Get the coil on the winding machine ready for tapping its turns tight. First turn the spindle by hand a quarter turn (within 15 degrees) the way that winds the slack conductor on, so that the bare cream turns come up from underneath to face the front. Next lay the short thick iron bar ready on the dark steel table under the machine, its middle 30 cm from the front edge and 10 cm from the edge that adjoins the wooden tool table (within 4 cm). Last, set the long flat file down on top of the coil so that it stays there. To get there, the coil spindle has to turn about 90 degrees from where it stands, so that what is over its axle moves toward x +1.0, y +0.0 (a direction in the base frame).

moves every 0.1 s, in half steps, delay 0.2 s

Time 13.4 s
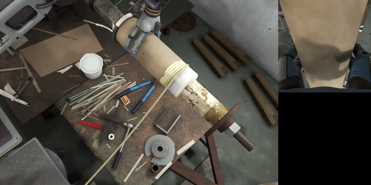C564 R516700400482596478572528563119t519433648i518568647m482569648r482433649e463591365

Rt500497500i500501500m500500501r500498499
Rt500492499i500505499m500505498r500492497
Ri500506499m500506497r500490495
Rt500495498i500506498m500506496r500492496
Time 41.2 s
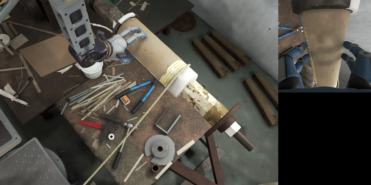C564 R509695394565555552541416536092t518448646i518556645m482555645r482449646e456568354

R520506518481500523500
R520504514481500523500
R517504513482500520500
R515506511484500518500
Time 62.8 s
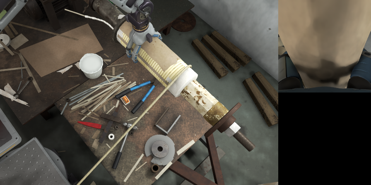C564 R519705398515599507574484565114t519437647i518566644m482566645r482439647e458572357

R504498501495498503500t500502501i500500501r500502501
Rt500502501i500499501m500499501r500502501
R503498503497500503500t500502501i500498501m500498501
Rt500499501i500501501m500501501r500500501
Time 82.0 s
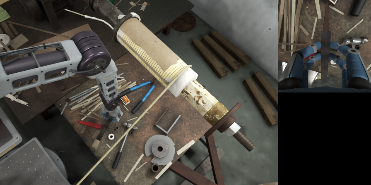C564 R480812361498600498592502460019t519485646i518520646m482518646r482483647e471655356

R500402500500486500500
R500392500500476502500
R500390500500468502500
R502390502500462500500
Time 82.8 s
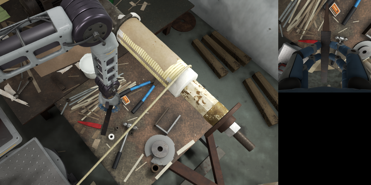C564 R481774361499600499599501490019t519485646i518520646m482518647r482483647e474617358

R505394505500462502500
R506394507500462502500
R506394507500462502500
R506394509500462500500
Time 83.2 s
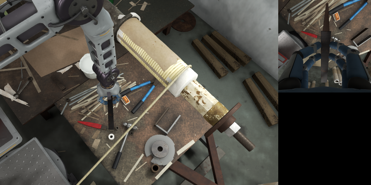C564 R482751362499600499598501518019t519485646i518520646m482518647r482483647e470595356

R508394506500462500500
R508394508500462500500
R510394508500462500500
R508392510500464500500
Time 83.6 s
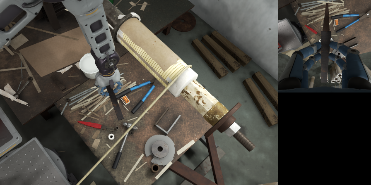C564 R483729364500600500590501544019t519485646i518520646m482518647r482483647e462574352

R510390510500468500500
R511390512500478500500
R516392515500488500500
R528396524
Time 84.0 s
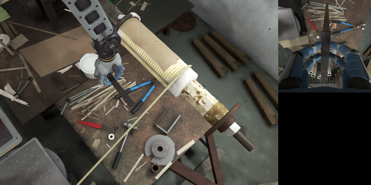C564 R485706366500600500575500566019t519485646i518520646m482518647r482483647e452556346

R540404534498498500500
R555420545
R568436555
R580460562
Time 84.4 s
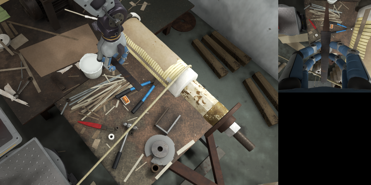C564 R491684370500600500571500570019t519485646i518520646m482518647r482483647e442545340

R584480565
R584498565502500500500
R580508562
R562514550502500500500
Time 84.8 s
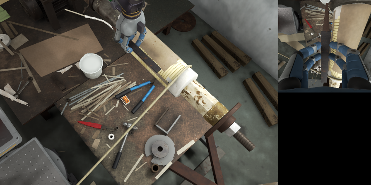C564 R506674383499600499571501571019t519485646i518520646m482518647r482483647e446550344

R544512533
R522504516
hold
hold
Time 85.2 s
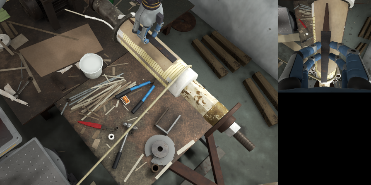C564 R520676393499600501571500571019t519485646i518520646m482518647r482483647e454562350

R500500500
R500502500
R502514502
R505528503502500502500
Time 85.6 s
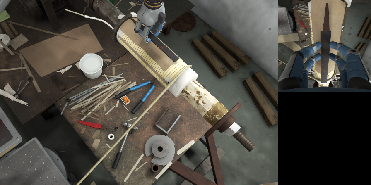C564 R521676394499600501571500571019t519485646i518520646m482518647r482483647e454562350

R503532503
R502524500t500507497i500488497m500486495r500513495
R500514500t500503499i500496499m500495498r500505498
Rt500499500i500500499m500499500r500499501
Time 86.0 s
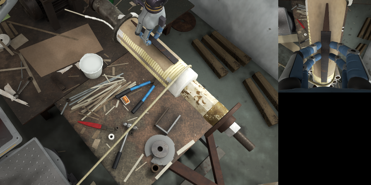C564 R522681395498600502571500571019t519485646i518520646m482518647r482483647e456565351

Ri500500499m500501500r500498501
Rt500499500i500500499
Rt500498500i500501500m500500499r500497501
Rt500496500i500502500m500501499r500494501
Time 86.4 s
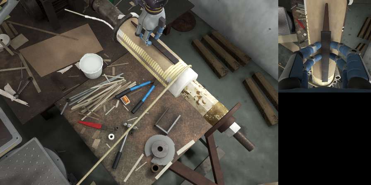C564 R522682395499600502571500571022t519484646i518522646m482521647r482484645e457566352

Rt500490500i500506500m500505499r500488501
Rt500487501i500506501m500506500r500486503
Rt500487501m500504500r500485503
Rt500497501i500501501m500501500r500483504
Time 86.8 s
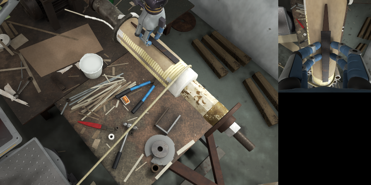C564 R522682395499600502571499571027t519482645i518525646m482523647r482483644e457566352

Rt500502500i500499500r500481504
Ri500498500r500480504
Ri500498500r500478504
Rr500477504
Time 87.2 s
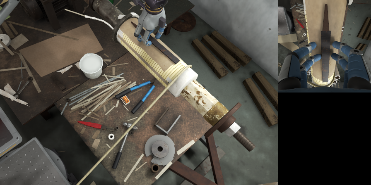C564 R522682395499600502571499571040t519472647i518528647m482527647r482482644e457566352

R495504495r500476504
R497496497r500481503
R500478498t500497500i500502500m500502500r500497500
R500458500t500494500i500506500m500506500r500506499
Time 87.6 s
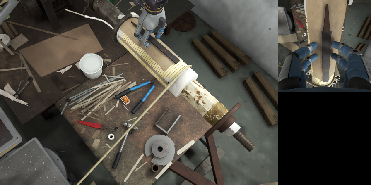C564 R522683395499600502571500571037t519474646i518526647m482527647r482466648e457566352

R498442498t500491500i500509500m500509500r500505498
R490424494498502500500t500492500i500509500m500509500r500501499
R482414484498504500500
R467416471498506498500m500503500r500499500
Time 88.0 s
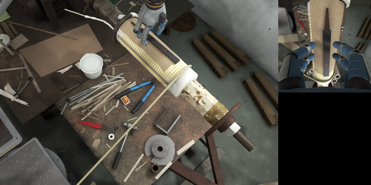C564 R521675394499600502571499571047t519468646i518531647m482531647r482464647e454562350

R453428457498506498500
R444444451498504498500
R446458451500504500500
R456472461
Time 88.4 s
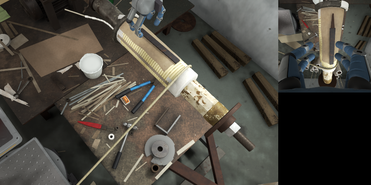C564 R515658389500600501573500568058t519463646i518537647m482537647r482463647e445549343

R469482472498502500500
R483492487
hold
R500500500
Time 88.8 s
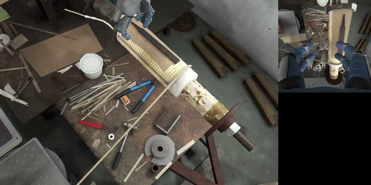C564 R505651380500600500575500566058t519463646i518537647m482537647r482463647e436540337

hold
hold
hold
hold
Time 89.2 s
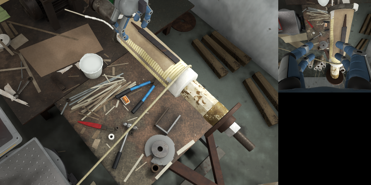C564 R505650380500600500575500566058t519463646i518537647m482537647r482463647e435539336

hold
hold
hold
hold
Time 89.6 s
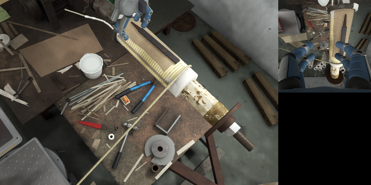C564 R505650380500600500575500566058t519463646i518537647m482537647r482463647e435539336

hold
hold
hold
hold
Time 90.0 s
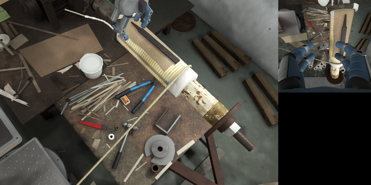C564 R505650380500600500575500566058t519463646i518537647m482537647r482463647e435539336

hold
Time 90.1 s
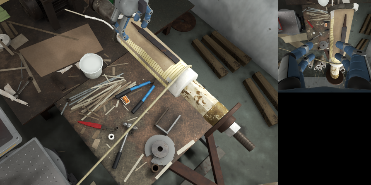C564 R505650380500600500575500566058t519463646i518537647m482537647r482463647e435539336

hold
hold
hold
hold
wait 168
done
